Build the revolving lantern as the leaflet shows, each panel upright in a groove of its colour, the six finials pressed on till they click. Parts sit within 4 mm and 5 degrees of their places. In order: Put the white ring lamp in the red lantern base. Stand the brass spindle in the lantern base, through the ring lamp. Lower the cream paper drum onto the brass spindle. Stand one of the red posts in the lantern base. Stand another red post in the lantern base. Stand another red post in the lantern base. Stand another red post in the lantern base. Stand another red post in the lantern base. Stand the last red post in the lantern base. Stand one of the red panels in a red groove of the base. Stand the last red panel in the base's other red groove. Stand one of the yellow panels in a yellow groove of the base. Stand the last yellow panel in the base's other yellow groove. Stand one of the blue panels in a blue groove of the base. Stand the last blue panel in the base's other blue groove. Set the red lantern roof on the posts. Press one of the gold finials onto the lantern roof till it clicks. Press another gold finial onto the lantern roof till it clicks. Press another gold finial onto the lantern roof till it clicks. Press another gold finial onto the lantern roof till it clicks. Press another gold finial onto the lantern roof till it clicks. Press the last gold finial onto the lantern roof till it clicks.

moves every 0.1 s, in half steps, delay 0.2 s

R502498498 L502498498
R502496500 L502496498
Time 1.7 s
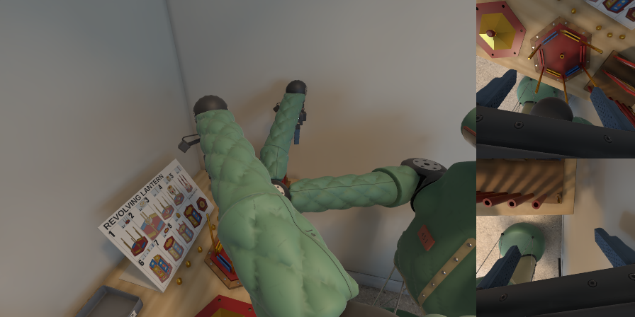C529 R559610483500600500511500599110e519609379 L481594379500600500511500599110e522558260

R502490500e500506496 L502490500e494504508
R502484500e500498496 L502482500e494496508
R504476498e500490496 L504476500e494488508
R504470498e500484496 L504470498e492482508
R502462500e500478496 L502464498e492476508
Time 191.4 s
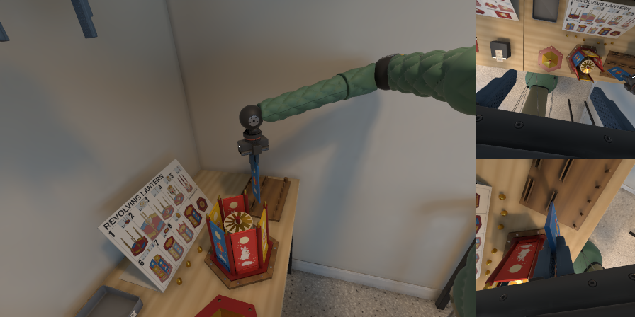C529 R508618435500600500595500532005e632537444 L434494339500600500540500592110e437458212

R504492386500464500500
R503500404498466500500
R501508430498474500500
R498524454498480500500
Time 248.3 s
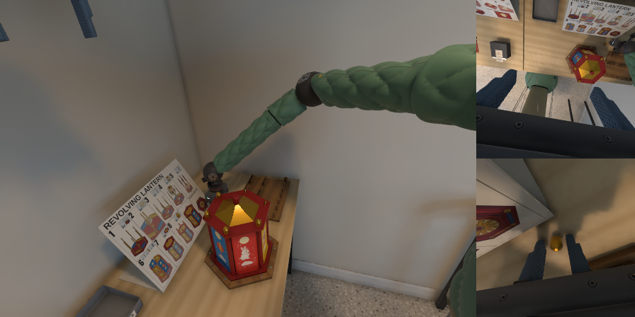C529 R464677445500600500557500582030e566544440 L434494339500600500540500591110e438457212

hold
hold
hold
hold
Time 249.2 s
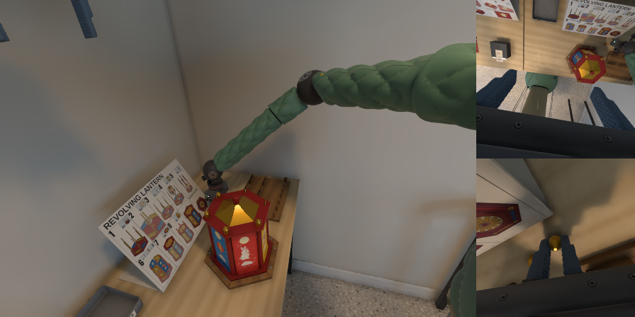C529 R464671445499600500557500582017e570540442 L434494339500600500540500591110e438457212

R526382469500500498500
R536390460
R545398450
R551406442
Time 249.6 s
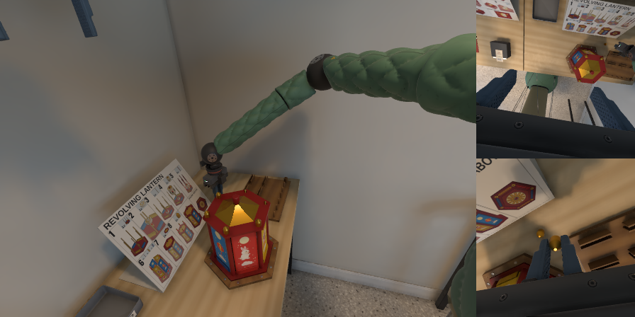C529 R468648441500600500557500582017e581528445 L434494339500600500540500591110e438457212

R557412435e550470506 Le499510520
R564420429e550472504
R568426425e548480502
R568438421e550486502
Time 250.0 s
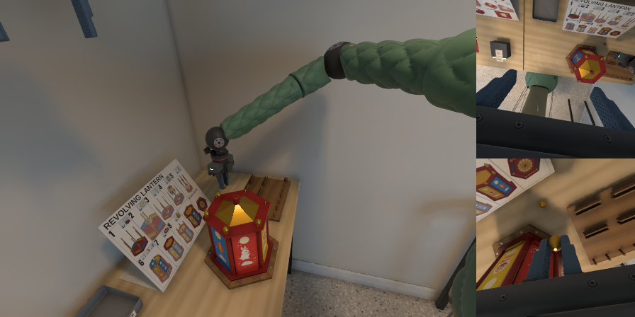C529 R478630429499600500557500582017e595521447 L434494339500600500540500592110e438457212

R570450419
R560470431
R545492448
R523504471
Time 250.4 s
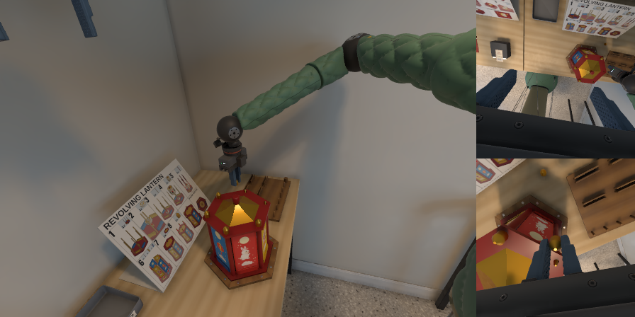C529 R490619416500600500557500582017e605519447 L434494339500600500540500592110e438457212

R511504489
hold
hold
hold
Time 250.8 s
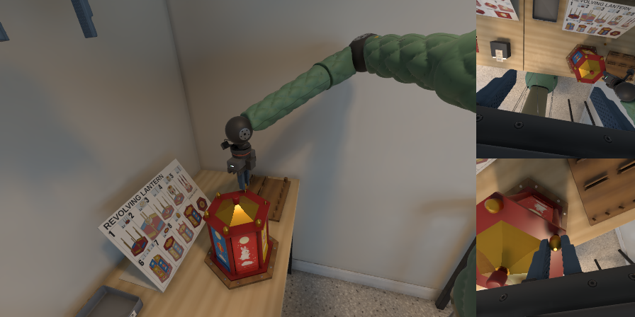C529 R496619409500600500557500582017e609520447 L434494339500600500540500592110e438457212

hold
hold
R502498496
hold
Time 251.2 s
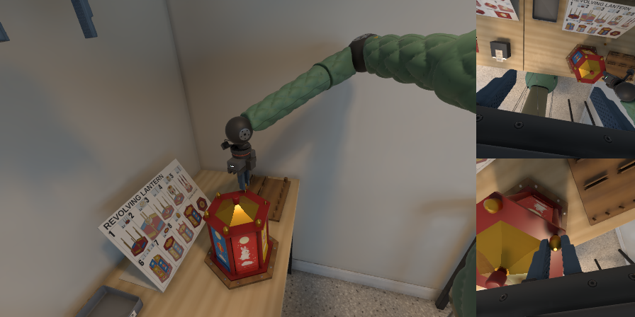C529 R497619409500600500557500582017e610520447 L434494339500600500540500591110e438457212

hold
R500496496
hold
R502498496
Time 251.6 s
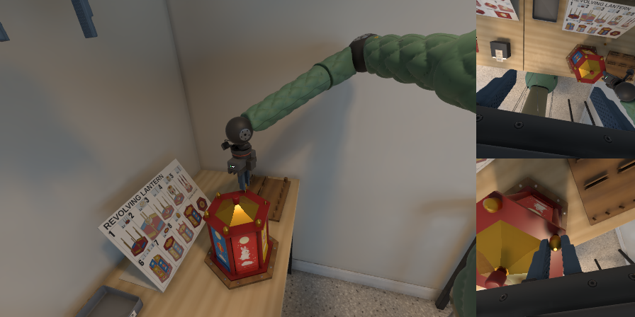C529 R497619409500600500557500582017e609520447 L434494339500600500540500591110e438457212

R502504498
R500512498
R500514498
R500516496
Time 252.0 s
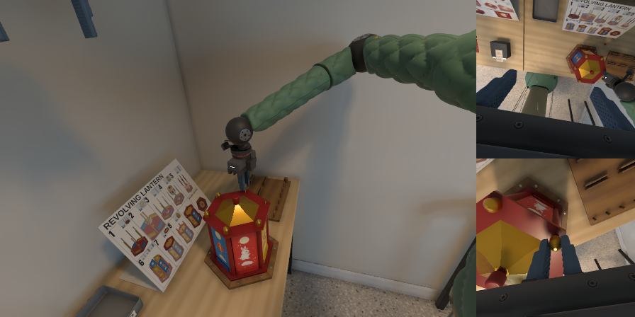C529 R497620409500600500557500582017e609520447 L434494339500600500540500591110e438457212

R500514498
R502514498
R502516498
R502520498
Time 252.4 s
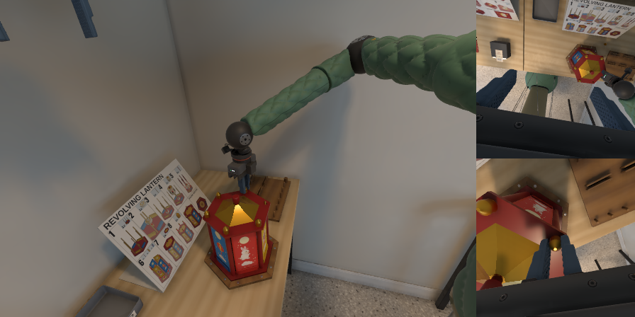C529 R497623409500600500557500582017e608521447 L434494339500600500540500591110e438457212

R500520498
hold
hold
hold
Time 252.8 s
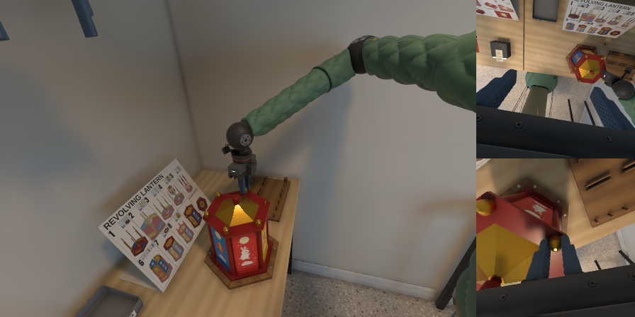C529 R497624409500600500557500582017e608522447 L434494339500600500540500591110e438457213

R502504496e486496499 Le499506514
R502494496
hold
R500492496
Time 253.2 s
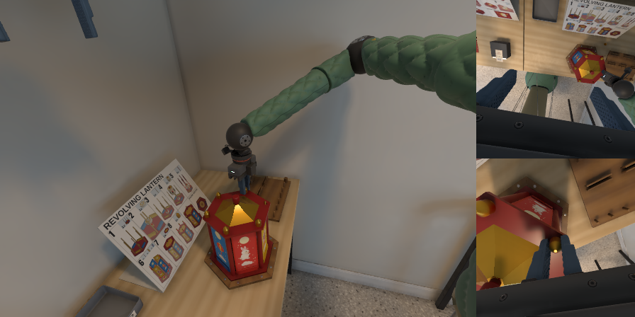C529 R497624409500600500557500582017e607521447 L434495339500600500540500592110e438457213

hold
hold
R502496496
hold
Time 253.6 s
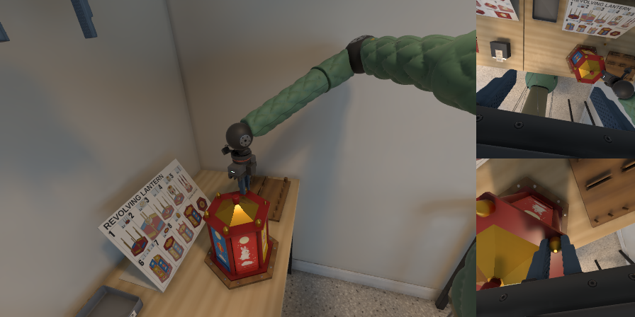C529 R496624409500600500557500582017e608521447 L434494339500600500540500591110e438457212

hold
hold
R502496498500500500500
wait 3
R502496496500500500514
hold
hold
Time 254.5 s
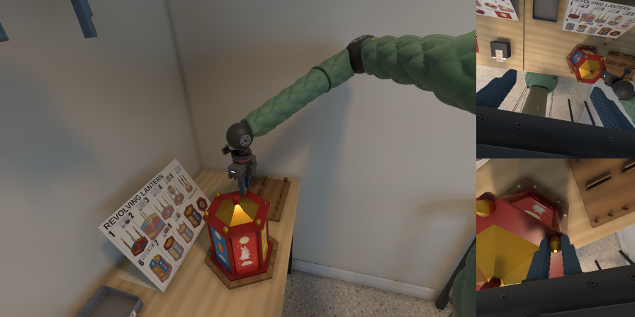C529 R496624409500600500557500582017e608521447 L434494339500600500540500592110e438457212

hold
hold
R500484498
R500464498
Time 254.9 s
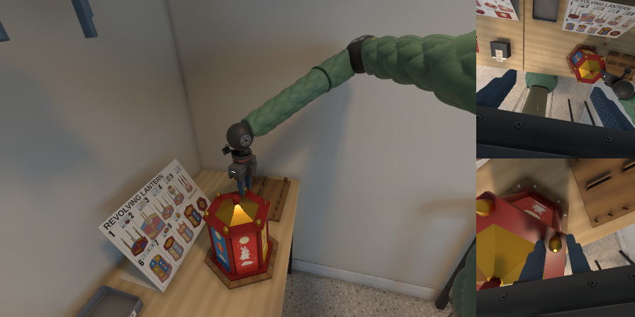C529 R497624409500600500557500582031e608521447 L434494339500600500540500591110e438457212

R496460502500496500500
R488476507500492500500
R465492522500484500500
R440502539500478500500e434492501
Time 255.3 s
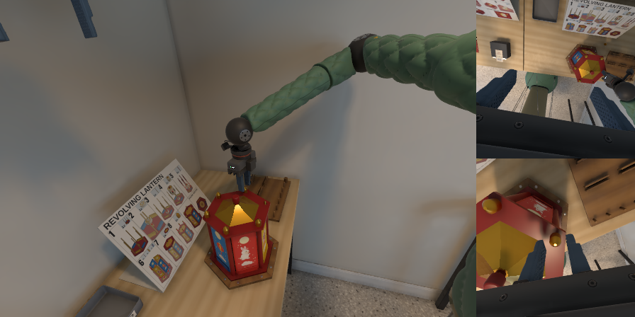C529 R496619410500600500556500583031e609520447 L434494339500600500540500592110e438457212

R423514550500474500500
R417526556502474500500
R423544552502476500500
R431558549502476500500e408522491
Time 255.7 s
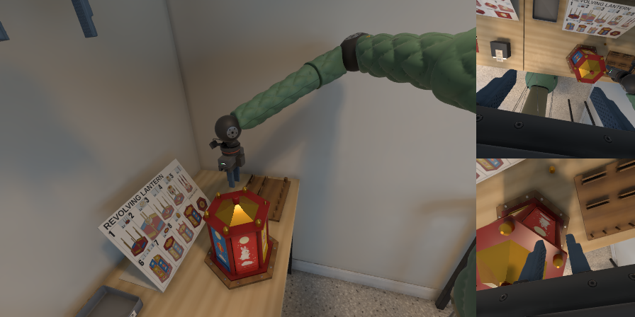C529 R485620417500600499544501590031e600519447 L434494339500600500540500592110e438456212

R442572541500478500500e408526489
R454582534500482502500e415536486 Le497514520
R467596524502486502500e423548484
R477602517502490502500e429554484 Le495506520
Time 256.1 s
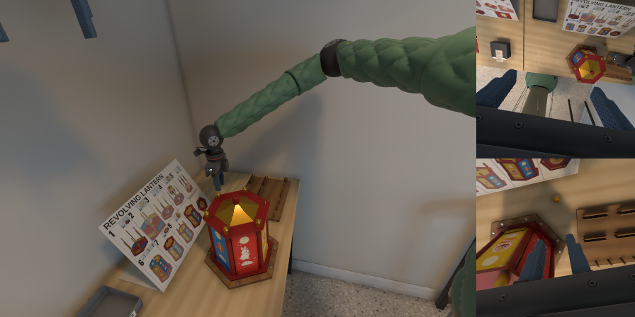C529 R469634429501600499526500596031e581524445 L434495339500600500540500591110e438457212

R486606507502492500500e435558483
R496610502e439566481
R498586500e449552481
R502566498500498502500
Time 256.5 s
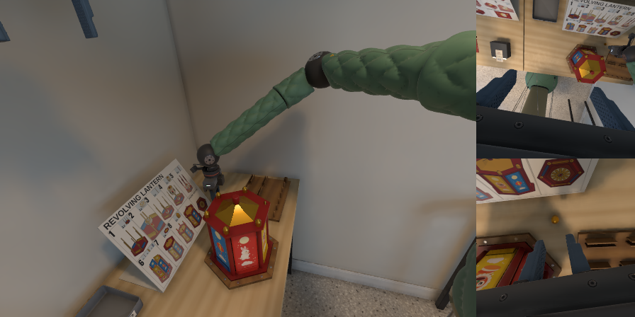C529 R464656432501600500519500598031e571534443 L434495339500600500540500592110e438457212

R504540496
R502514496
hold
hold
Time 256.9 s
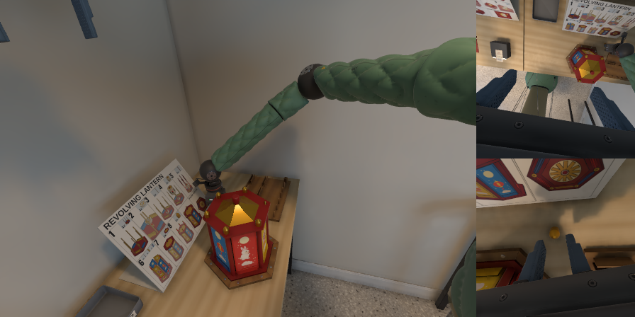C529 R464669432500600500518500598031e568538441 L434494339500600500540500591110e438456212

hold
hold
hold
R500496500
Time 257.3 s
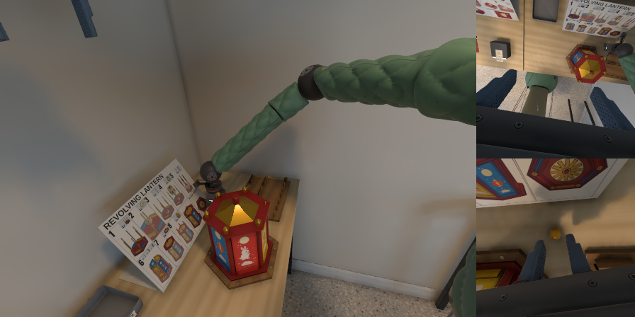C529 R464669432500600500518500598031e568539441 L434494339500600500540500592110e438456212

hold
hold
R502498498
R502512496
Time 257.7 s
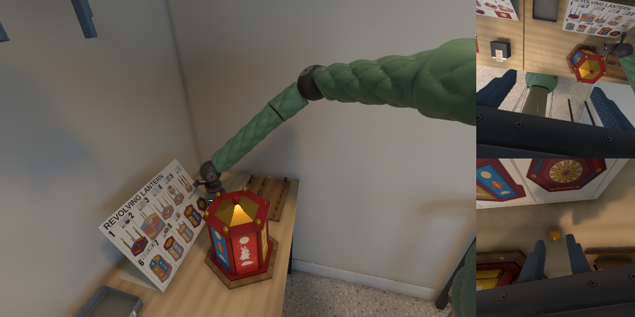C529 R464669432500600500518500598031e567539441 L434494339500600500540500591110e438456212

R500528494
R500538494
R502534496
R502518498
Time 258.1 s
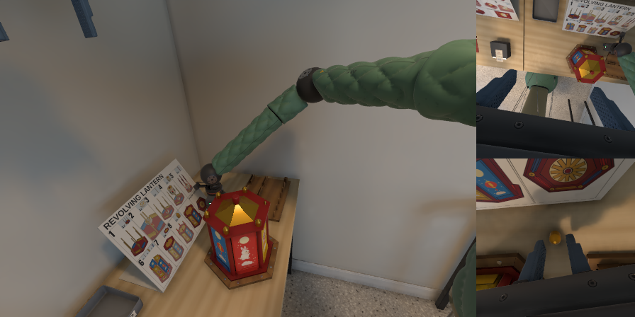C529 R464674432500600500518500598031e566542440 L434494339500600500540500592110e438456212

hold
R502496496
hold
hold
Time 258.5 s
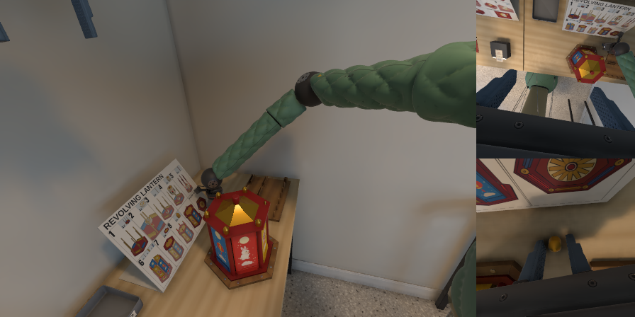C529 R464677432500600500518500598031e565543440 L434494339500600500540500591110e438456212

R500496498
R500496498500500500469
hold
hold
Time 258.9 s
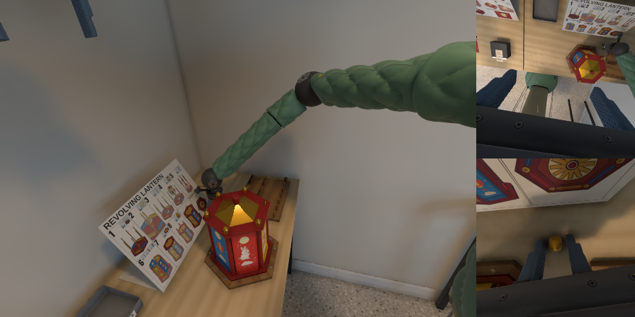C529 R464677432500600500518500598031e565543440 L434494339500600500540500591110e438456212

hold
hold
hold
R502482498e480498495
R500458498
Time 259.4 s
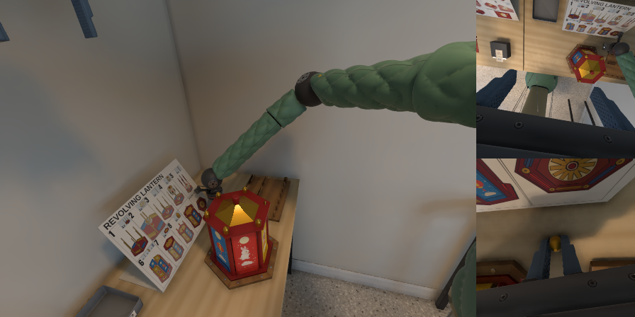C529 R464677432500600500518500598017e565543440 L434494339500600500540500591110e438456212

R500430498
R504406496
R508392492e518460509
R511388489e518456509
